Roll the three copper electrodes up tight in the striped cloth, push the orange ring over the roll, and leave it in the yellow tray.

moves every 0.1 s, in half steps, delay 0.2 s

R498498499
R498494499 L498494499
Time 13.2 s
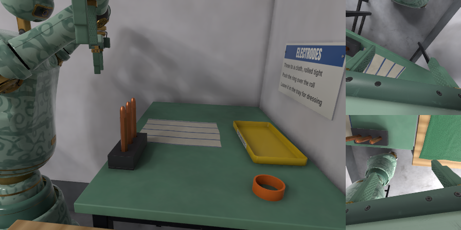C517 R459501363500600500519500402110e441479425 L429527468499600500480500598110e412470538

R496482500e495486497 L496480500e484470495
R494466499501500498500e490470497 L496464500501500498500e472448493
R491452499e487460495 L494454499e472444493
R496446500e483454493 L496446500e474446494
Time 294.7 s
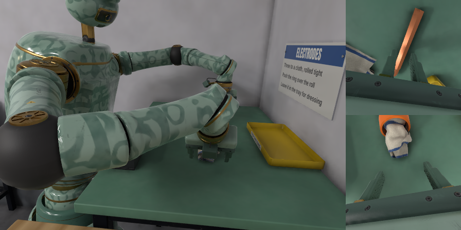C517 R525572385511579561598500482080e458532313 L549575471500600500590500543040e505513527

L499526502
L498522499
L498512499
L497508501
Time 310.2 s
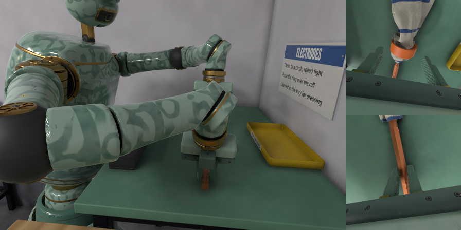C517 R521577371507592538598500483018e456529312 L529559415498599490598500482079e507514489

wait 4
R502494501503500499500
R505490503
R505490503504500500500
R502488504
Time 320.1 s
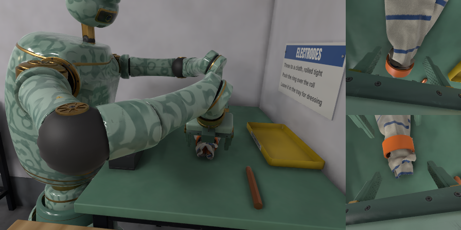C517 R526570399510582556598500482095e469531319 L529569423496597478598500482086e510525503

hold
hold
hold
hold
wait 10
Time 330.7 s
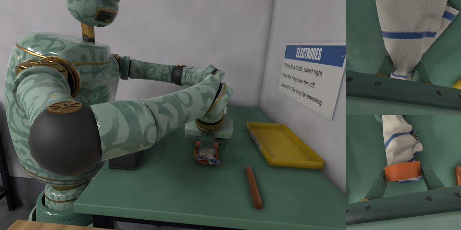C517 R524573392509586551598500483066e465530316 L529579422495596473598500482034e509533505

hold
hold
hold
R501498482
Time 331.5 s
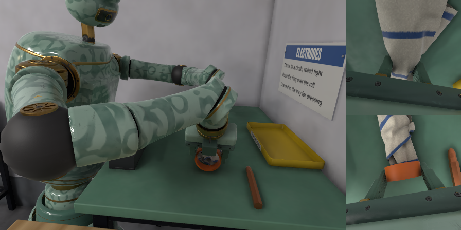C517 R524573382509586551598500482066e460530313 L529579422495596473598500483034e509533505

R501500466 L503472506503500499500
R500502479 L507470511505498499500
R501504491 L512472519
R500506496 L519482532503496499500
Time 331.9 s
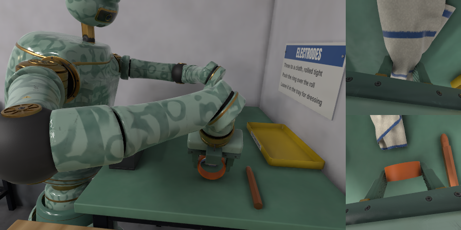C517 R525573374509586551598500483066e457530312 L530575424496597475599500483034e509530505

R499504497 L522490543503492499500
L524494546503490499500
R498500499500500500508 L524494546503492499500
L524494546503492499500
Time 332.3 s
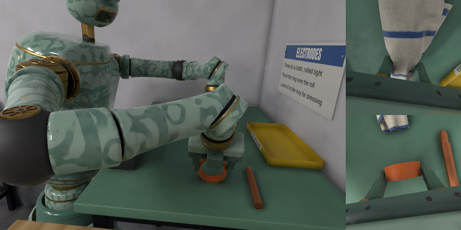C517 R525574373509586550598500482066e457530312 L535573432497597477599500488034e509528511

R499500502500500500511 L523496544503492499500
L518500533502494501500
R498498499501500498513 L513506521502496501500
L507512504
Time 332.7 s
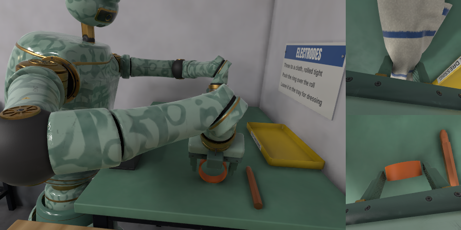C517 R525575374508586551598501482077e457530312 L540574441498598479600500493034e508528517

R498494499 L501516491
R497480494 L497516485
R495462485500500500493 L497514485
R496446491 L496510486
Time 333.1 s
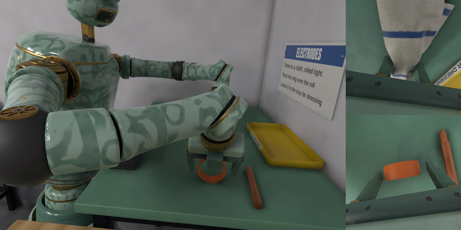C517 R525573373509586551598500482090e456530312 L541578440498598479600500494034e508530515

R499434502500500500487 L496508486
R500424512
R500424516e518466508
R499452513
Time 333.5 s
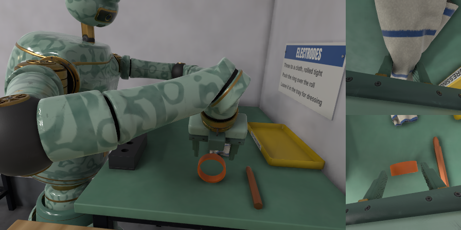C517 R525559372509586551598500482070e457525312 L541580437498598479600500494034e509531513

hold
R499498502500500500500
hold
L498500499500500500510
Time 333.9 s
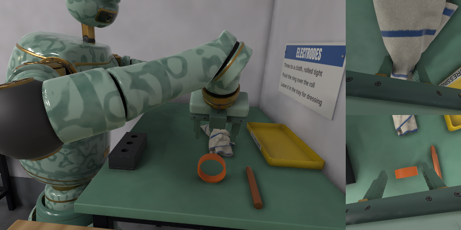C517 R525553374509586551598500482070e458522313 L541580437498598479600500494034e509532513

L498500499500500500509
hold
L499496502
L499500502498500499521
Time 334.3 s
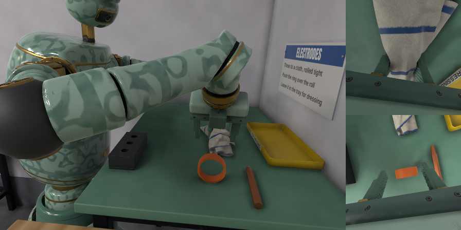C517 R525553374509586551598500482070e458522313 L541580437498598479600501494043e509532513

hold
L498498499
hold
R500498504498496499493 L498494499
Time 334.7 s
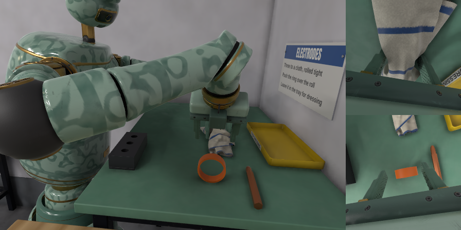C517 R525553374509586551598500482070e458522313 L541580438499598479600500494064e509532513

R503502523488476493500 L500472504
R509508544477456484495 L500450507
R512510555474448480500 L501446514503506499500
R509510556474446480493 L501452519505518496492
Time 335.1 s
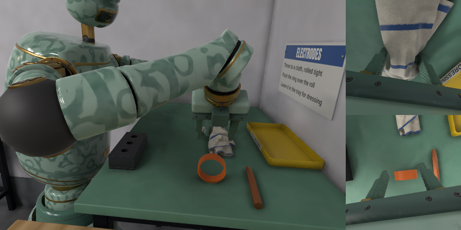C517 R526554379506590544600493500058e465521316 L541574438499598479600500494064e509528514

R510510554472446481500 L503466527508540491500
R513508554472446481494 L504482537511558485487
R514508555474446480500 L505490542515566483500
R513508554474446480494 L504492544515568483494
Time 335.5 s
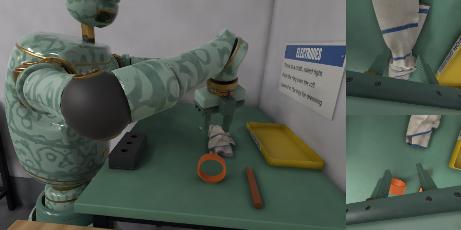C517 R529556391504596526589484544045e478520327 L542567444501599484594494466050e509525516

R513508554474448480500 L504490544515568483500
R514508555474448480494 L504490541515568483494
R514508555474446480500 L505492542515566483500
R514508555473446479493 L505492542515568483494
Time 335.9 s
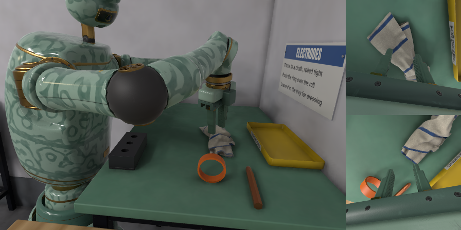C517 R533558403511599510560486579033e488519339 L543565454508599493562489422038e508526521

R516506556473446479500 L505490542515568483500
R515506553476450481500 L506490541515568483494e488526528
R510504531485470489500 L507490539515568483500e487530530
L505492535514562485500e487528530
